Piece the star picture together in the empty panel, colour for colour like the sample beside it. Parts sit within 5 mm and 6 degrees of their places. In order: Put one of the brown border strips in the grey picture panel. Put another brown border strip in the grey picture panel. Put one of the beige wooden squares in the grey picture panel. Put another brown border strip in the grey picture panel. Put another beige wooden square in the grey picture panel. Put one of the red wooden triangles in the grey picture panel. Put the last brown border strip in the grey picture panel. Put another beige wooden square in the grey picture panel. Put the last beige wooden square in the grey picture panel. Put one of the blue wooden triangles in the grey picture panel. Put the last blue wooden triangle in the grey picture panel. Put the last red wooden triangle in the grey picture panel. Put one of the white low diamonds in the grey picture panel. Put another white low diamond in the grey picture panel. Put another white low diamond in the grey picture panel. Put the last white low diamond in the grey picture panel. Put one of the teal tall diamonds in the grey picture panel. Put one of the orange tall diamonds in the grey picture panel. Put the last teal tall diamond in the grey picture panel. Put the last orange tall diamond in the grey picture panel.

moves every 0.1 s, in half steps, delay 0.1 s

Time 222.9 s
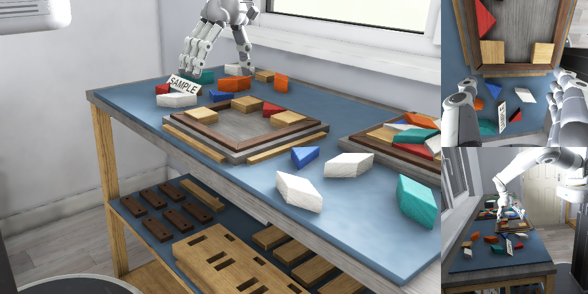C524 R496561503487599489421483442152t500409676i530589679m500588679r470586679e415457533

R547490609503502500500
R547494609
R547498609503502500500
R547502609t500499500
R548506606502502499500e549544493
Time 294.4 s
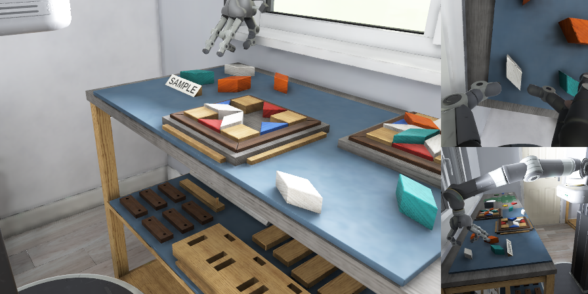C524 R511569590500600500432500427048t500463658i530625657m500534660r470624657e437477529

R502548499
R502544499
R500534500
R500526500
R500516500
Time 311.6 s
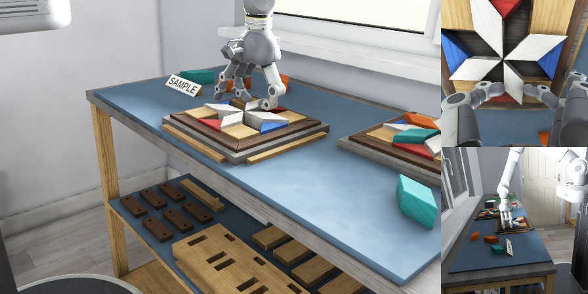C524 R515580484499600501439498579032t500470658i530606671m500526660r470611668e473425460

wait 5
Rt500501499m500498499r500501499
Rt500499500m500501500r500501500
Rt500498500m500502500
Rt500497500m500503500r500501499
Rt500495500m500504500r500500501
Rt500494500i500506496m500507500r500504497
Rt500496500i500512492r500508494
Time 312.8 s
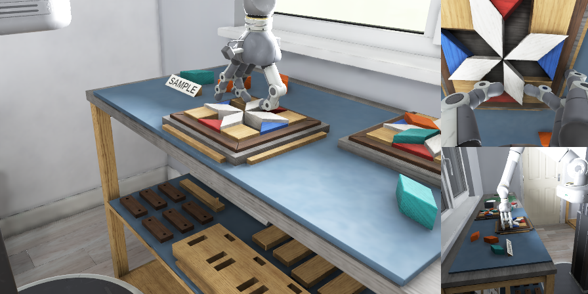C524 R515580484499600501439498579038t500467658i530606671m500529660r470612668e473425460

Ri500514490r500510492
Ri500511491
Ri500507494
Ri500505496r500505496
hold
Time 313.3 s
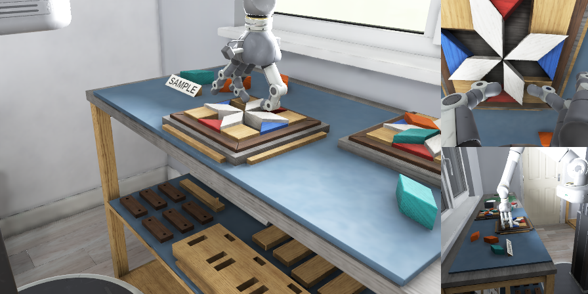C524 R515580484499600501439498579048t500463658i530622659m500534660r470621661e473425460

Ri500501499
R500494500
R500484500r500501499
R497476505i500503497
R492470515500502500500
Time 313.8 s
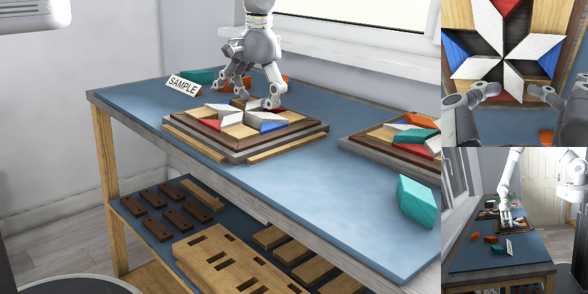C524 R516578484499600501439498579048t500463658i530622660m500534660r470624657e472424460

R481468540500506500500
R465468571498508501500
R455470595498510501500
R448472609500512500500
R445474612500512500500
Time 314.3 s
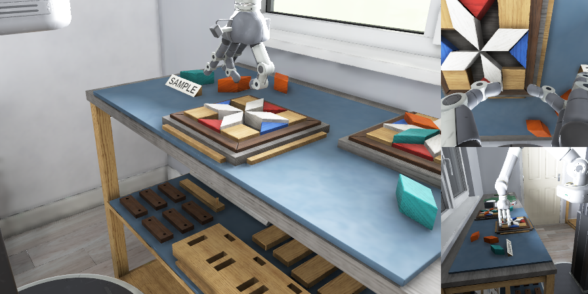C524 R509570498499600501444498583048t500463658i530622660m500534660r470625657e464418468

R445478612500512500500e451492572
R446484613499512498500e453500571
R446488613499510498500e458506564
R446492613500510500500e461512562
R446496613500512500500e462516563
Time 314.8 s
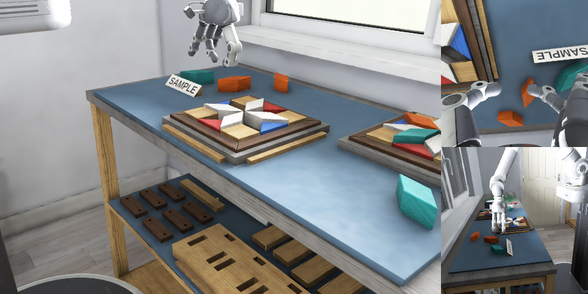C524 R493565529500600500454500589048t500463658i530622660m500534660r470625657e452416487

R446502610500512500500e463522562
R450504605500510500500e465526558
R458506590500508500500e472526550
R467506570502508499500e478522539
R478506545e487516524
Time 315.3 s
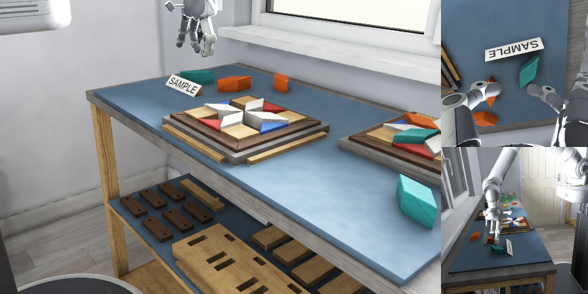C524 R480565558500600499463501593048t500463658i530622660m500534660r470625657e442423503

R490504522e493510511
R498502507501500502500
hold
R500500500
hold
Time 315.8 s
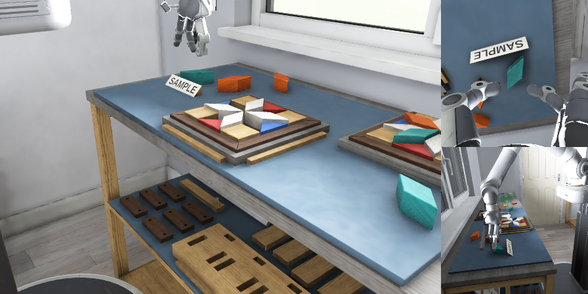C524 R477566564500600500466500594048t500463658i530622660m500534660r470625657e440425507

hold
R500500500
R500506500
R500514503
R500528503
R500540503500498500500
R500546500
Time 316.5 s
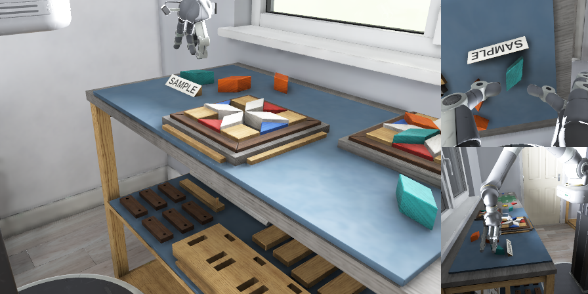C524 R477569565500600500465500594048t500463658i530622660m500534660r470625657e441428508

R500544500
R500536500502500499500
R500528500
R500516500
R500508500
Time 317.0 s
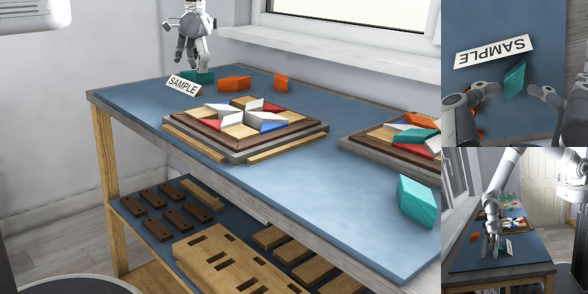C524 R477580565500600500465500594048t500463658i530622660m500534660r470625657e443434512

hold
hold
hold
Rt500504500i500503497m500495500
hold
Rt500504500m500495500
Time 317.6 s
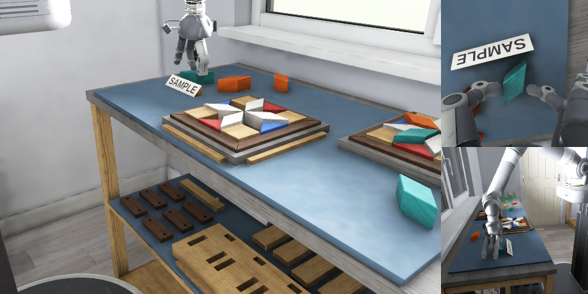C524 R477581565500600500465500594044t500465658i530622660m500532660r470625657e443435512

Rt500506500m500495500
Rt500506500m500495500
Rm500495500
Rt500499500m500499500
Rt500501499i500502498m500496498r500497503
Ri500498501m500495497r500493506
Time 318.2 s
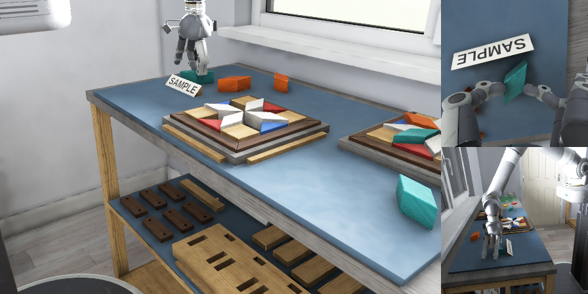C524 R477581565500600500465500594034t500470658i530621660m500527661r470625657e443435512

Rt500503499i500497503m500494498r500493506
R500494500i500497502m500495499r500494505
R500484500i500499501r500494505
R500464494t500504498i500497502m500494498r500494504
R503438485t500505498i500494504m500493498
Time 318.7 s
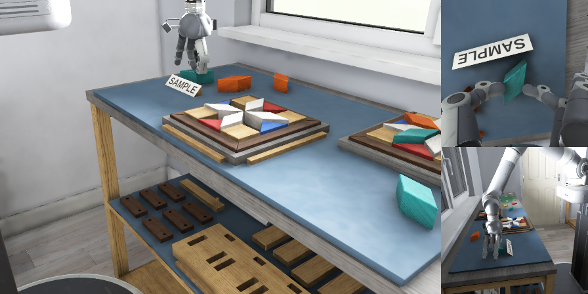C524 R477579565500600500465500594032t500469658i530616664m500525660r470616664e443434511

R508428462500496500500t500506498i500494504r500495503
R513438432500494500500i500492505m500493497r500492505
R518456404498492501500t500505498i500492505r500492505
R523472387498490501500i500492504r500492505
R523482381498490501500i500494503r500493503
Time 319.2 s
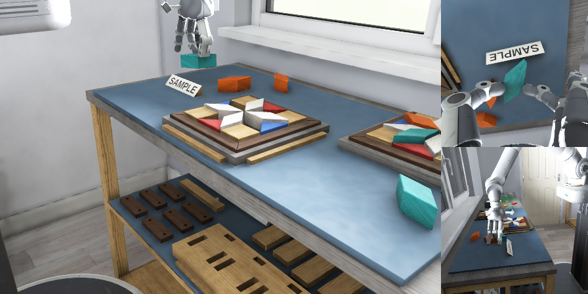C524 R480563548500600501460500591032t500470658i530605672m500526661r470605672e443416495

R523488381498490501500i500495503r500495502
R523492381498490501500i500494503r500496502
R522494380498490501500i500496502r500496502
R522498380500492500500
R523502381499492498500i500498500r500497501e513482444
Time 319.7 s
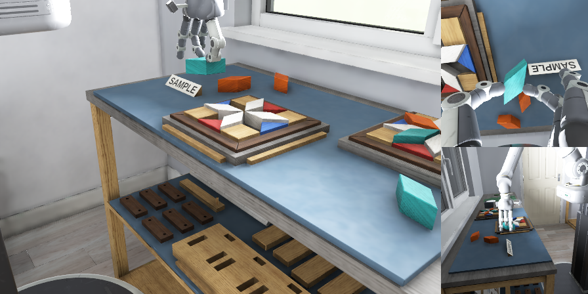C524 R485561518500600501451499587032t500470658i530597676m500526661r470597675e447409480

R523506381497490500500e515488446
R522508383498490501500e521492441
R522512383500490500500
R521514388499492498500
R518514406497492500500
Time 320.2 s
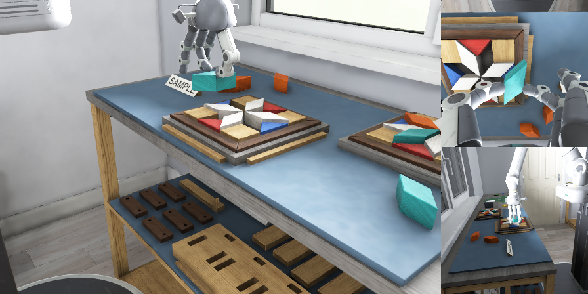C524 R492562486500600501443499582032t500470658i530595676m500526661r470594676e453405462

R513512429498494501500
R507510452500496500500
R505506475
R502502490
R500502497
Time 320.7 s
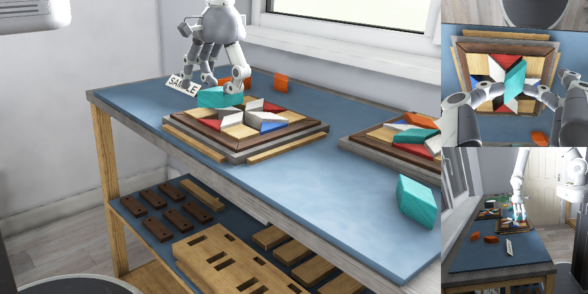C524 R495566468500600501439499579032t500470658i530595676m500526661r470594676e457406452

R500504500
hold
hold
hold
R500506500501500502500
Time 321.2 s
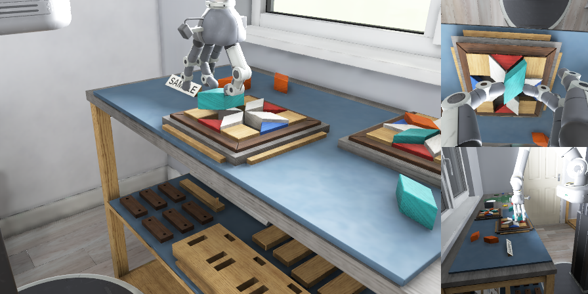C524 R495566468500600500439500580032t500470658i530595676m500526661r470594676e457407452

R500512500504500502500
R502514499
R502514499
R500516500
R500516500
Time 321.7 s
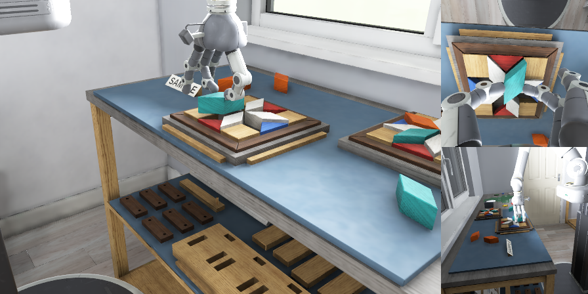C524 R495569468499600502439498580032t500470658i530595676m500526661r470594676e460409451

R500516500
R500516500
R500516500
R500516500
R500516500
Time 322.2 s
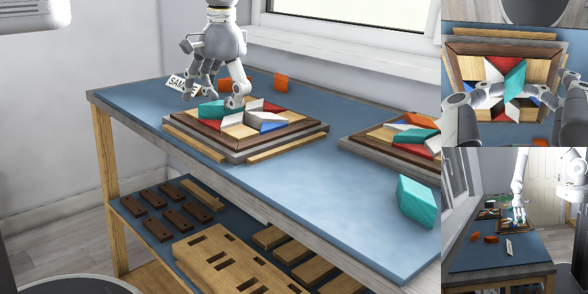C524 R495574468499600502440498580032t500470658i530595676m500526661r470594676e463412452

R500514500
R500510500
R499508498
hold
R498502501
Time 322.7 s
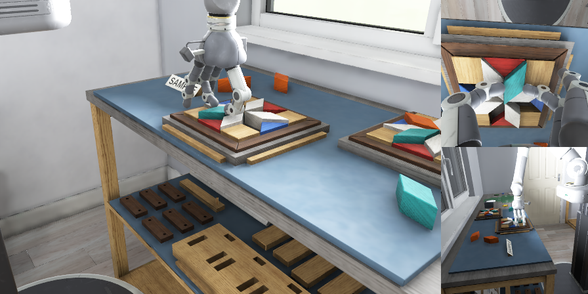C524 R495577468499600502439498580032t500470658i530595676m500526661r470594676e466415453

R498502501
hold
R500502500
hold
Rt500504499m500494498
Rt500501499m500498499
Rt500499500m500501500
Rt500497500m500502500
Rt500496500m500504500
Rt500495500m500505500
Rt500495500i500514493m500507500r500514493
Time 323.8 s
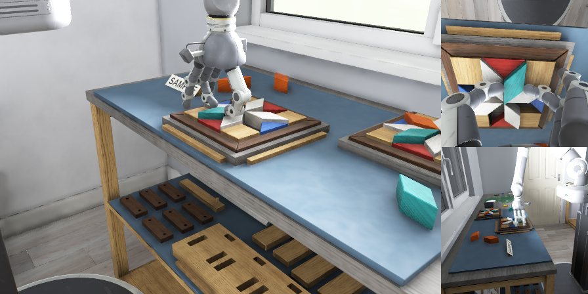C524 R495578468499600502439498580036t500468658i530595676m500528660r470594676e466415453

Ri500520489r500520489
Rr500522486
Ri500514490r500516489
Ri500512491r500511492
Rr500506495
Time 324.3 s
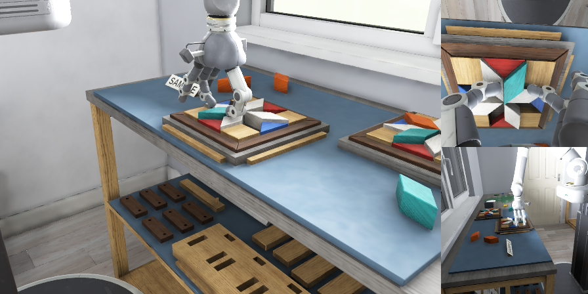C524 R495578468499600502439498580048t500463658i530615664m500534660r470618662e466415453

Ri500505496
Rr500502498
R500494500r500503497
R500488500
R500484503
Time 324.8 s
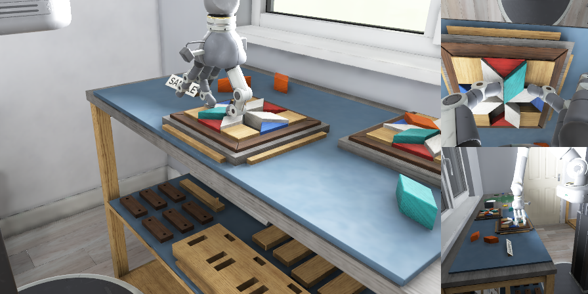C524 R495577468499600502439498580048t500463658i530625657m500534660r470622659e466415453

R500482513
R505478537500498500500
R509474563
R511472590498496501500
R515470608497494500500
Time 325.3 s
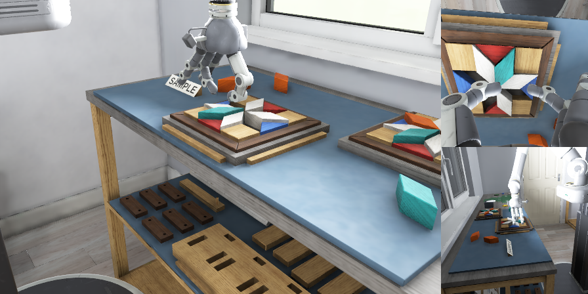C524 R497570481499600502438498578048t500463658i530625657m500534660r470622659e461411459

R516474615
R515478618500496500500
R515482618500494500500e489516562
R515488618500494500500
R515494618500496500500
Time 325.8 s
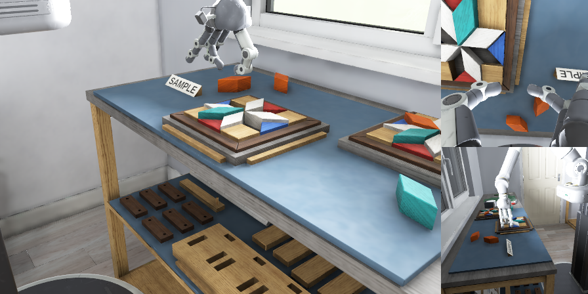C524 R501565510499600501435499576048t500463658i530625657m500534660r470622659e458413473

R516498615500496500500
R515502608500494497500
R513506599
R510506580502496499500
R508506556
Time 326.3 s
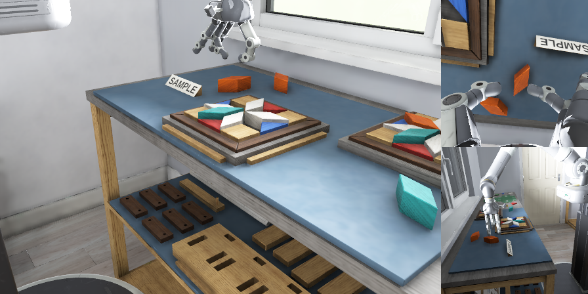C524 R504565540500600500432500573048t500463658i530625657m500534660r470622659e458423488

R504506530
R502504514
R501500504500500500500
R500500500
R500500500
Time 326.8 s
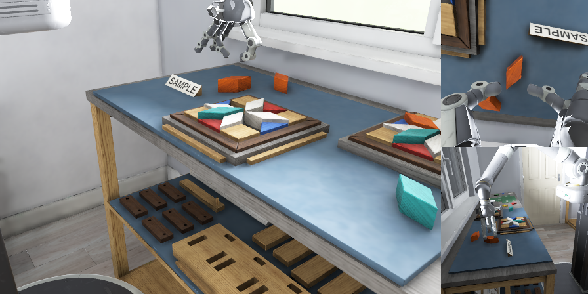C524 R505566546500600500431500572048t500463658i530625657m500534660r470622659e458428493

hold
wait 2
R500506500
R500514500
R500528500
R500542500
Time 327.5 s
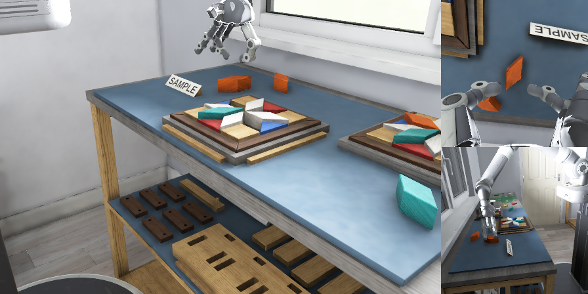C524 R505568546500600500431500572048t500463658i530625657m500534660r470622659e459429493

R500548500
R501544502
R500534500
R499526498
R502514499
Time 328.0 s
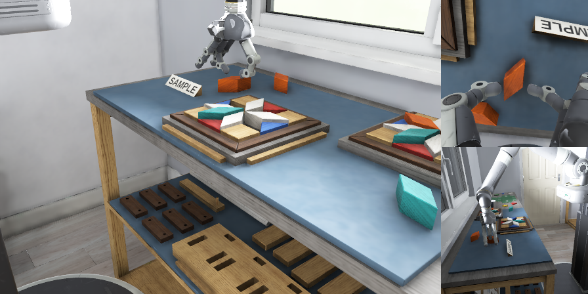C524 R505579546500600500431500572048t500463658i530625657m500534660r470622659e462436496

R500508500
R500502500
hold
hold
Rt500504500m500495500r500503498
hold
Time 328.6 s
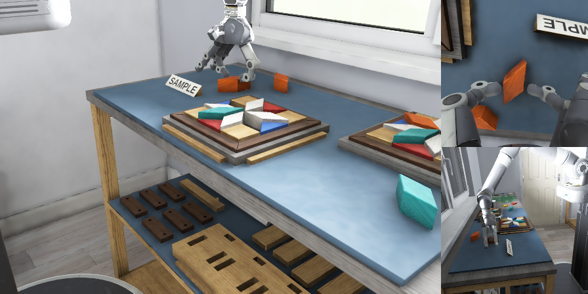C524 R505581546500600500431500572048t500463658i530625657m500534660r470622659e463437497

Rt500504500m500495500
Rt500505500m500495500
Rt500506500m500495500
Rm500495500
Rt500499500m500499500
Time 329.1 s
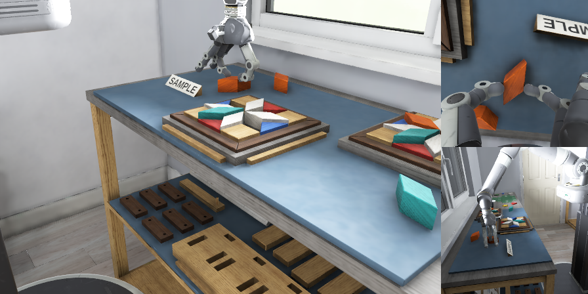C524 R505581546500600500431500572034t500470658i530625657m500527661r470625657e463437497

Rt500500499i500499501m500496498r500498502
Rt500502498i500496504m500494497r500494505
Ri500493506m500495498r500493506
R500494500t500504499i500493506m500495499r500492506
R500484500i500494505r500492506
R500462494500504500500t500505498i500494505m500494498r500492506
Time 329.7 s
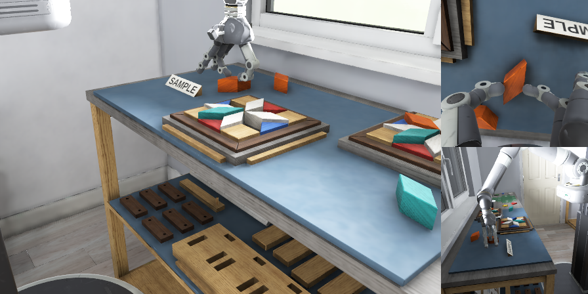C524 R505580546500600500431500572033t500469658i530619662m500525660r470618663e462437497

R501436486500510500500t500505498i500494505m500492497r500492505
R500426466500526500500i500494504r500492505
R498434439500548500500r500492505
R500454416500564500500i500498501r500492505e469442469
R501470405498574501500r500492504
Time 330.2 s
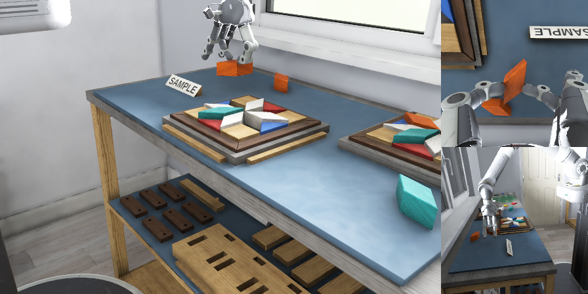C524 R505565538500600500448500585032t500470658i530607671m500525660r470605671e457424490

R500484401498578501500
R500492398498580501500i500504497r500496502
R499498396500580500500r500497501
R500502398500578500500
R500508401498576501500
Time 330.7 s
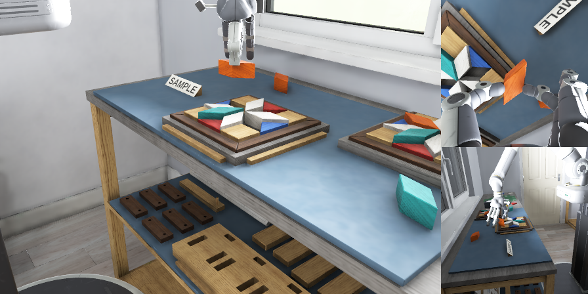C524 R505561511501600500520499598032t500470658i530602674m500525660r470596676e452413482

R500514406498574501500
R500516419498564501500
R500516435500548500500
R500512456500532500500
R501508476500518500500
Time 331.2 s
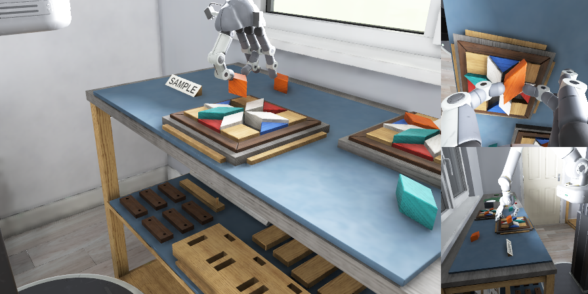C524 R505564488500600500574500567032t500470658i530602674m500525660r470595676e453412477

hold
R499504498
R500504500497500500500
hold
R500500503500500500500
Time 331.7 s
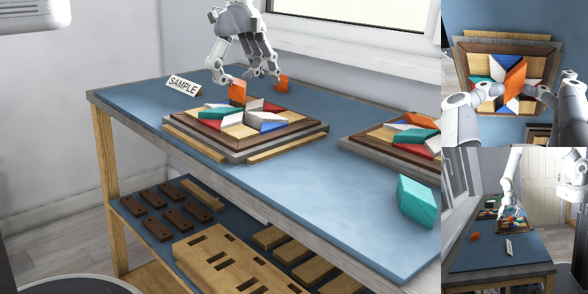C524 R505566484500600500580500561032t500470658i530602674m500525660r470595676e454412477

R500500500
hold
hold
hold
R499504498502498499500
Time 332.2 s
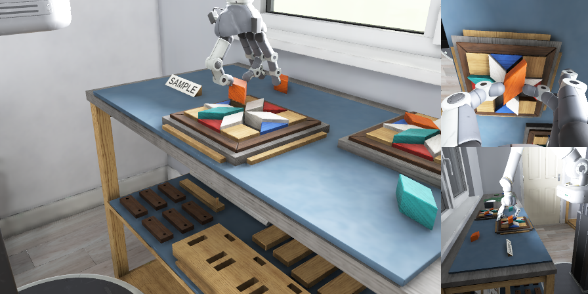C524 R505566484500600500580500561032t500470658i530602674m500525660r470595676e454413477

R500510497505498496500
R500514497503498497500
R502516499
R500516503
R500514500
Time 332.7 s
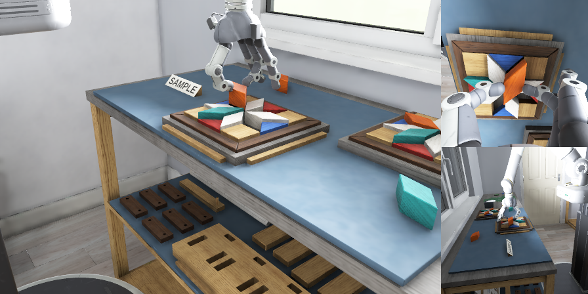C524 R505570484501600501579498562032t500470658i530602674m500525660r470595676e457414475

R500516497
R500518500
R500518500
R500516500
R500514500
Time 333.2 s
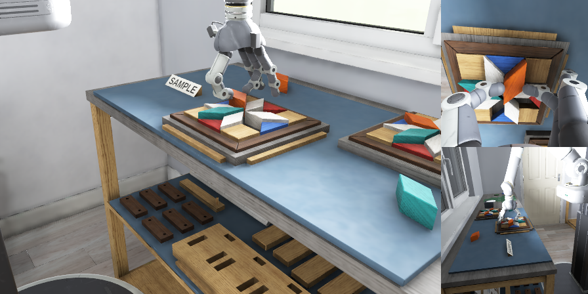C524 R505574484501600501579498562032t500470658i530602674m500525660r470595676e460417476

R500514500
R500510500
R500508500
hold
R500502500
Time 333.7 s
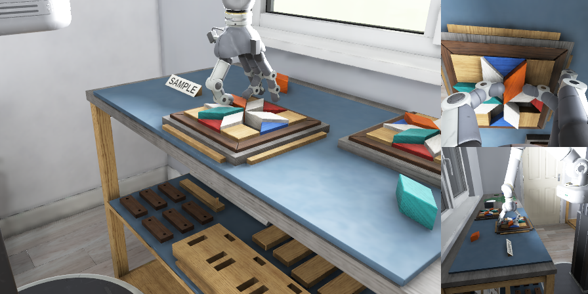C524 R505578484501600502579498562032t500470658i530602674m500525660r470595676e462419476

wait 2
R499502498t500503499i500503498m500496499
Rt500500499i500501500m500499500
Rt500498500m500501500
Rt500497500i500501499m500503500
Rt500495500m500505500
Rt500493501i500507496m500509500r500509496
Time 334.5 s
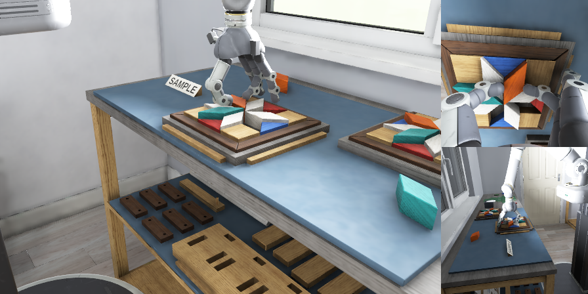C524 R505578484501600502579498562036t500468658i530601674m500527660r470595676e462419476

Rt500496500i500515490m500507500r500519490
Ri500517488r500520488
Ri500514490m500501500r500516489
Ri500508493r500512491
Ri500505495r500508493
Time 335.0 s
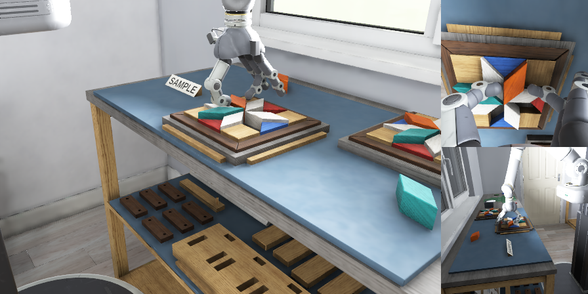C524 R505578484501600502579498562048t500463658i530620661m500535661r470618663e462419476

Ri500505496
Ri500505496r500502498
R500496500
R500490500i500503497r500501499
R506482492500508500500i500502498
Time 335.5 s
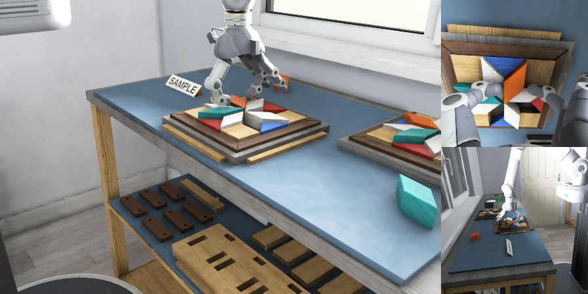C524 R505577484502600502579498562048t500463658i530623658m500535661r470624657e462419476

R515478477500522500500
R528478458500540500500e495492497
R541478437500560500500
R549480425501572502500
R554482418500578500500
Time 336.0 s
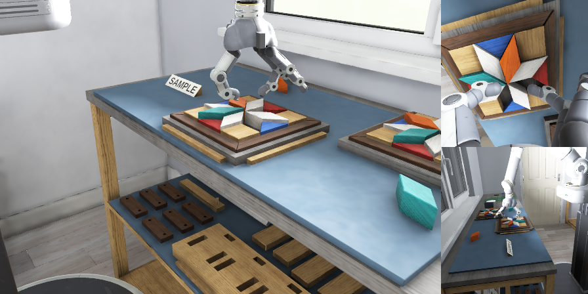C524 R513571473502600501596498529048t500463658i530624657m500535661r470624657e461417475

R554482415500580500500
R554482418500578500500
R553486417500578500500
R554488418500578500500
R554488418500578500500
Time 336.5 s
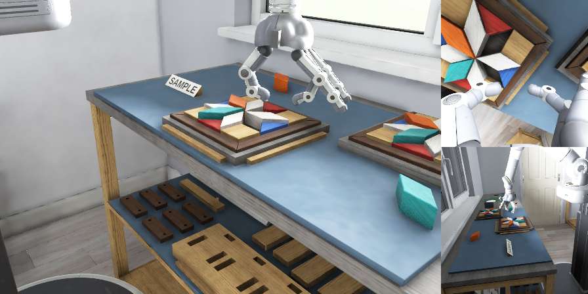C524 R529567448501600500585499448048t500463658i530625657m500535661r470624657e467423472

R555488417500578500500
R554492415500578500500
R554494415500578500500
R554496418500578500500
R554496418499578498500
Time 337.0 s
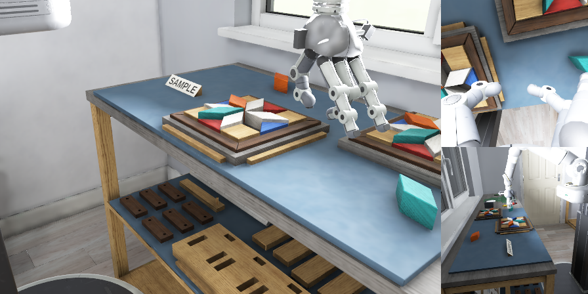C524 R542564427500600500533500406048t500463658i530625657m500535661r470624657e475433469

R553498417499578498500
R553500417502578499500e540568469
R554502415502578499500e537572461
R555504417499578498500e534568448
R552504419499576498500e529566441
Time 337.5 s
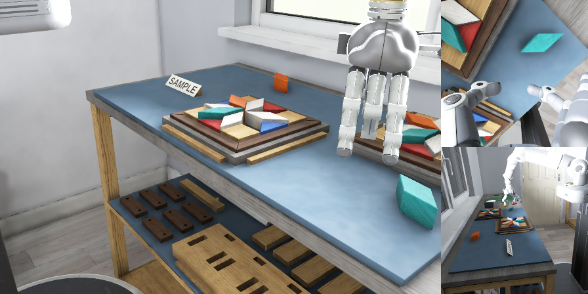C524 R557564404499600500459500409048t500463658i530625657m500535661r470624657e487451461

R549504422500572497500e525568437
R543506433500564497500e518560438
R533506449500550497500
R521504466500532497500
R511502483499516498500
